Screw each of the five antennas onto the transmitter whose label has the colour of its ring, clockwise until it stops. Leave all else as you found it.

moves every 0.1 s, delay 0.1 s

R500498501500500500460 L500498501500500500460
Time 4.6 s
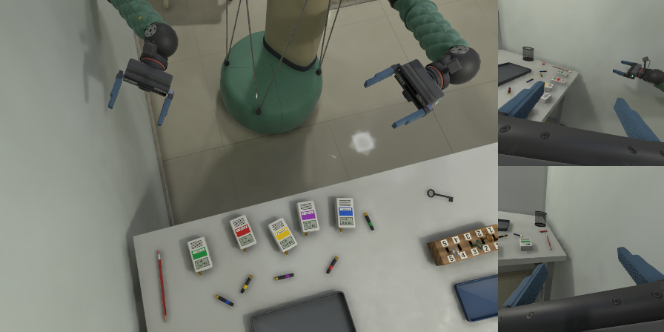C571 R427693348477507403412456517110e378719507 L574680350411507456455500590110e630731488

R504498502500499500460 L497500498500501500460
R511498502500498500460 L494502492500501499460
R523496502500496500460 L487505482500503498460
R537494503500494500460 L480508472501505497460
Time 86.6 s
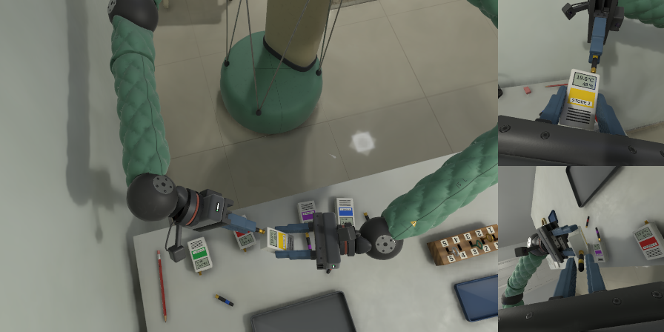C571 R498682278579559484440580496016e426670410 L512692272401517498502524597044e654634352

R500498502500500500484
hold
hold
hold
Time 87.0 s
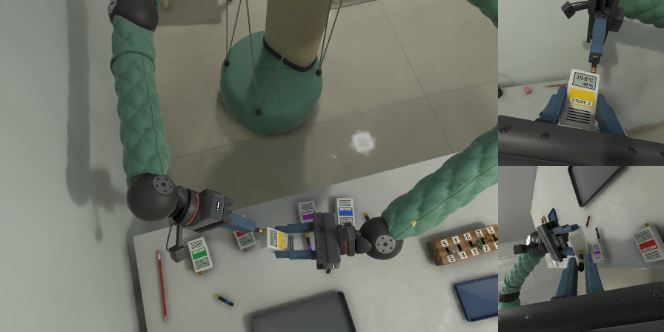C571 R498682278579559484440580494007e426670410 L512692272401517498502524597044e654634352

R500498502503502499500
R500498502517513496500
R500498502533525493500
R500498502541531492500e507492494
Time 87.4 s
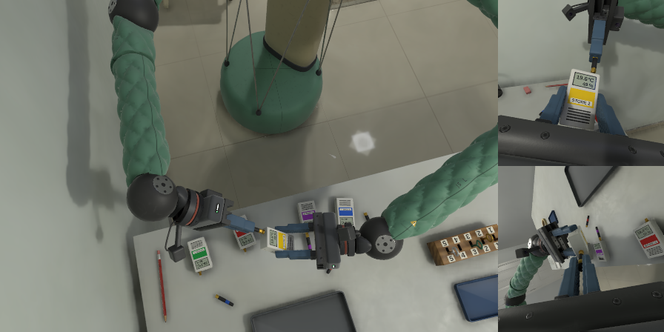C571 R498682278579559484442581508007e426670410 L512692272401517498502524597044e654634352

R500498501542531492500
R500497501543532491500
R500498502543532491500
R500498502542532491500e507494495
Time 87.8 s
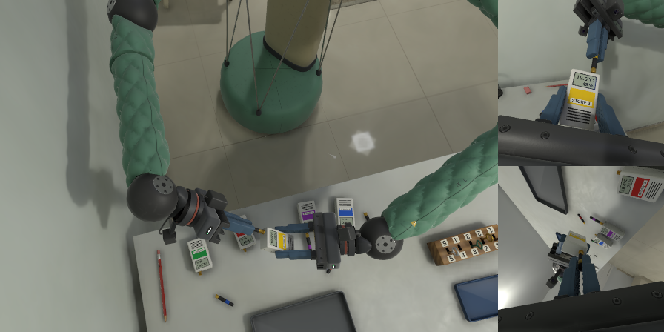C571 R498682278579559484472559576007e426669410 L512692272401516498502524597044e654634352

R500498502543532491500
R500498502543532491500
R500498502543532491500e507492494
R500498502543532491500 L500498502499500499500
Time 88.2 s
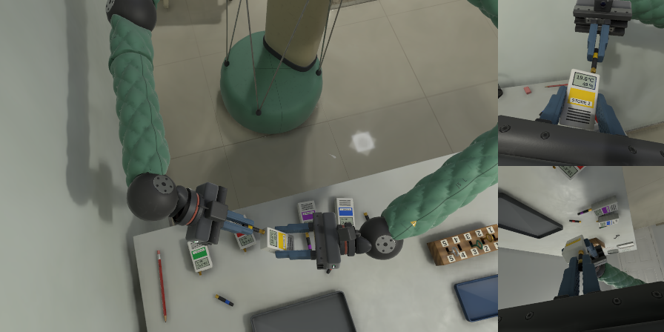C571 R498682278579559483520500598007e425669410 L512692272401516498502524597044e654634352

R500497501543532491500
R500497501542531491500
R500498502542531491500
R500498502542531491500e507491494
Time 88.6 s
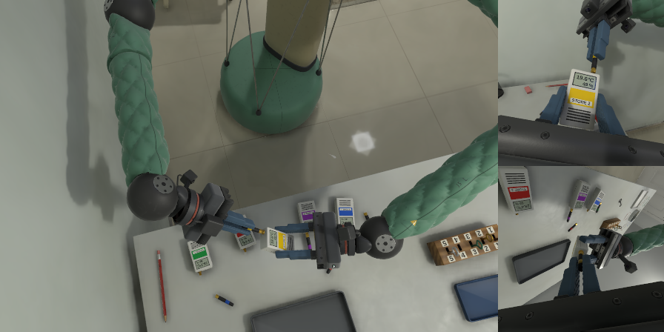C571 R498682278579559484556441558007e425668410 L512692272401517497501524597044e654634353

R500498501543532491500
R500497501543532491500
R500498502543532491500
R500498502542531491500
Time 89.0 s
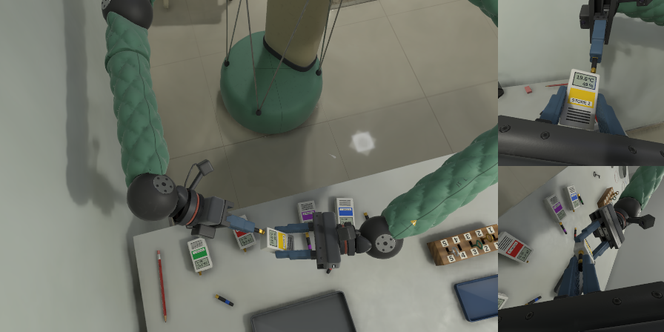C571 R498682278579559484557419483007e424667410 L512692272402517497501524597044e654634353

R500498501542531491500e508491494
R500498501543532491500
R500497502542532491500
R500498502543532491500
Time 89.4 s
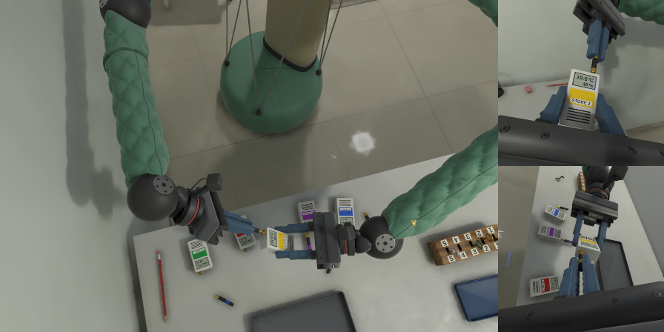C571 R498682278579559484523447418007e423666410 L512692272402517497501524597044e654634353

R500498502542531491500e508492494
R500498502542532491500
R500497502543532491500
R500497501543532491500
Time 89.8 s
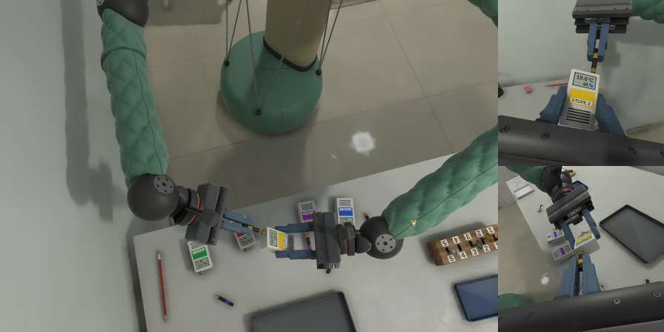C571 R498682278579559484474508404007e422665410 L512692272402517498502524597044e654634353

R500498501539529492500e509492494
R500498502525519494500
R500498502509507498500
hold
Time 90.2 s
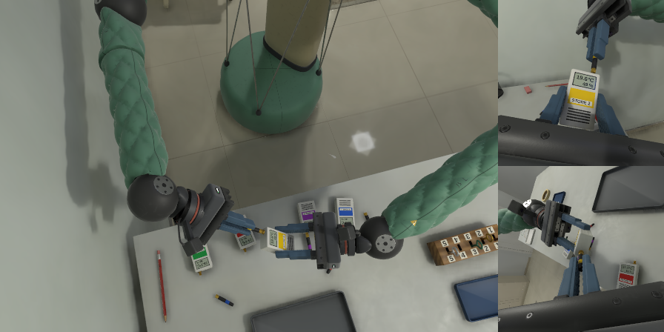C571 R498682278579559484445557438007e421663410 L512692272402517498502524597044e654634353

hold
R500498502499500500510
R500498502500500500509
hold
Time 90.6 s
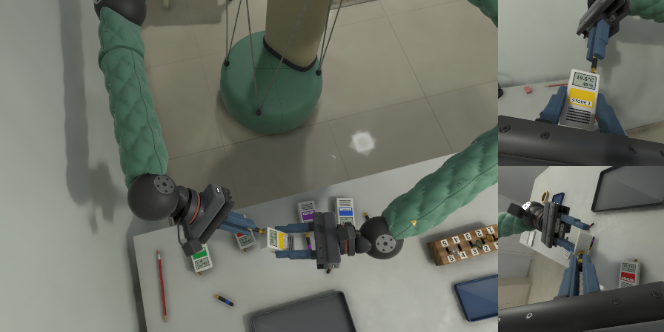C571 R498682278579559484445557439007e421663410 L512692272401517498502524597044e654634353

hold
R500498501496498500500
R500498501482487503500
R499498502466475507500
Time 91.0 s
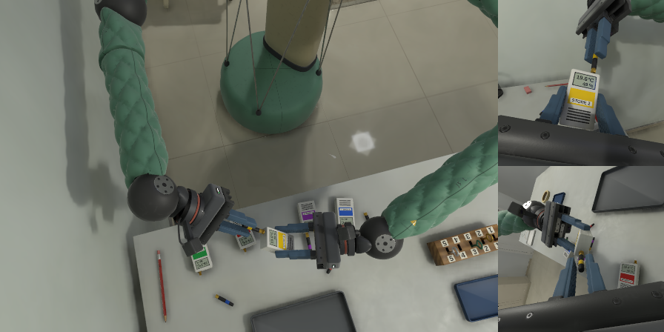C571 R499682278579559484447554435016e421664410 L512692272402517498502524597044e654634352

R500498502458469509500
R500498502457468509500e512497495
R500497502457468509500
R499497502457469509500
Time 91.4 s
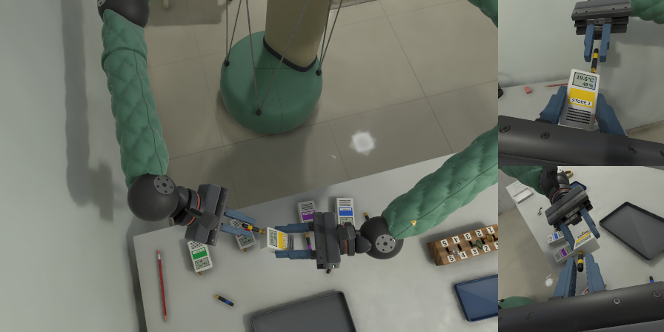C571 R498682278579559484483496402016e422665410 L512692272402517498502525597044e654634352

R500498502457468509500
R501498502458468509500
R501498502457468509500e511496494
R500498502457468509500
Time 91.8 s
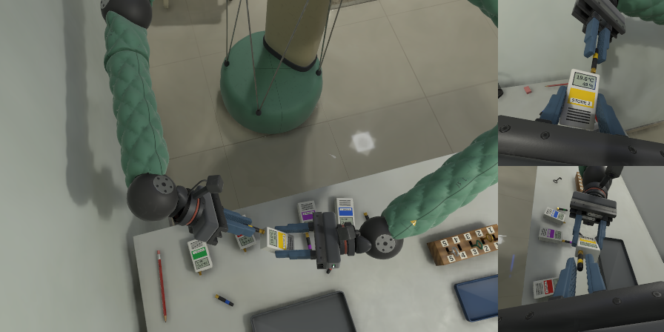C571 R499682279579559484530439426016e423667410 L512692272402517498502524597044e654634352

R499498501457468509500
R501498502458468509500
R500498502457469509500
R499498502457469509500
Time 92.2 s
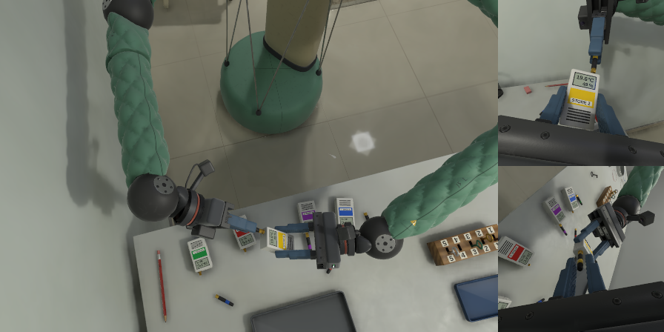C571 R499682278579559484559420497016e424667410 L512692272402517498502524597044e654634352

R499498502457468509500e510495494
R501497501457467509500
R500498501458469509500
R500498502457468509500
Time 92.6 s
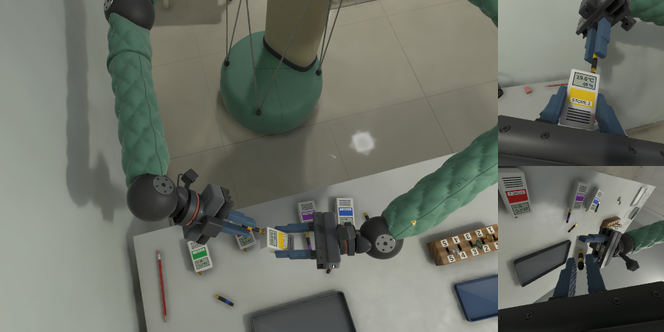C571 R499682278579559484551450570016e425668410 L512692272402517498502525597044e654634352

R499498502457469509500
R500498502456468509500e509495494
R500498502458469509500
R499498502457468509500
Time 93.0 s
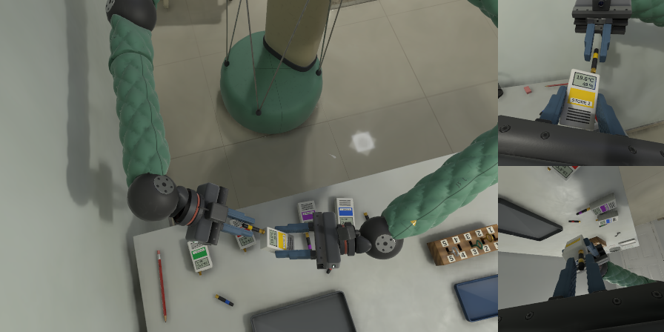C571 R499682278579559484511512599016e425669410 L512692272402517498502524597044e654634352

R500498502457468509500
R500498501458469509500
R500498502457469509500e508495494
R500498502457468509500
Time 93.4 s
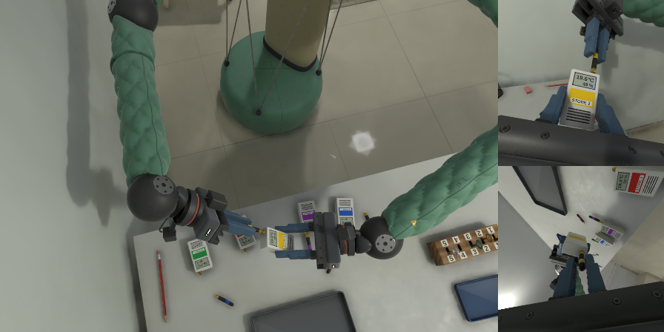C571 R498682278579559484464566566016e426670410 L512692272402517498502524597044e654634352

R500497502457468509500
R501498502460471508500
R500498502476482505500
R500498501492494502500
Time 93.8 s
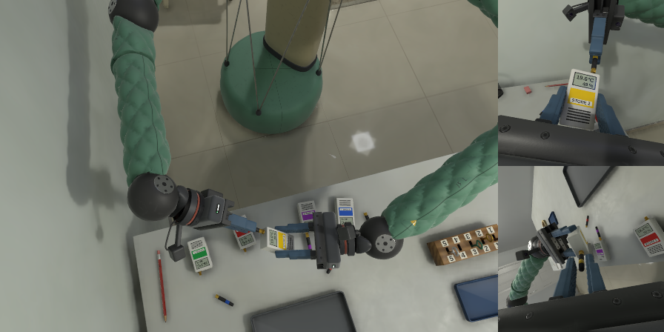C571 R498682279579559484440580499016e426670410 L512692272402517498502525597044e654634352

hold
R500498502500500500484
hold
hold
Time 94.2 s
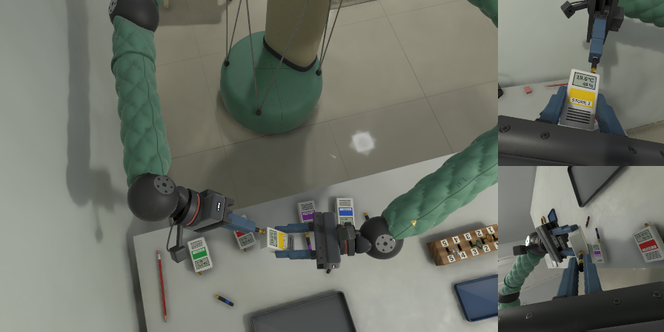C571 R498682278579559484439579495007e427670410 L512692272402517498502524597044e654634352

R500498502
R500498502503503499500
R500498502518514496500
R500498502533525493500e507492494
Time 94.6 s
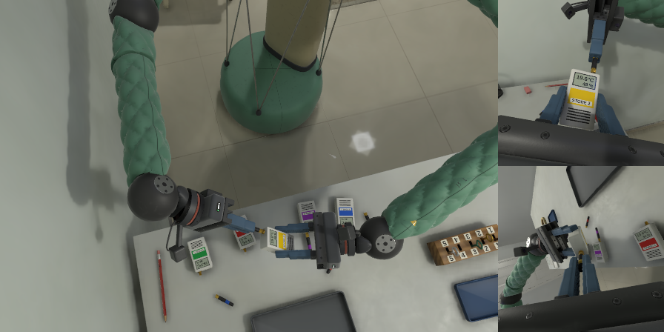C571 R498682278579559484440580501007e427670410 L512692272401517498502525597044e654634352

R500498502541531491500
R500497502542531491500
R500498502542531491500
R500498502542531491500e507492494
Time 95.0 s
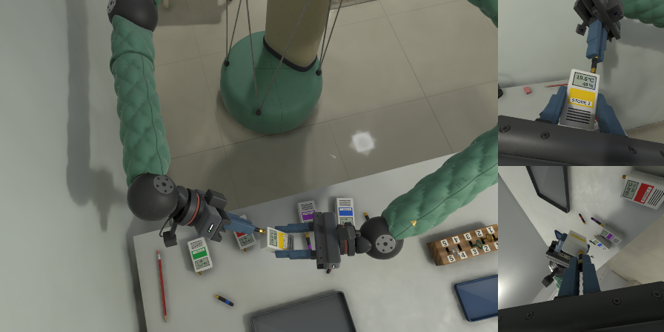C571 R498682278579559484467564569007e426670410 L512692272401517498502524597044e654634352

R500498502543532491500
R500497502543532491500
R500497502543532491500
R500498501543532491500
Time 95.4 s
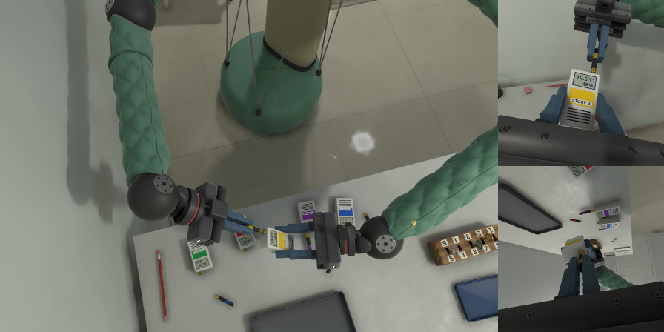C571 R498682278579559483515507599007e425669410 L512692272401517498502524597044e654634353

R500498501542531491500e508491493
R500498502543532491500
R500497502543532491500
R500497501542531491500
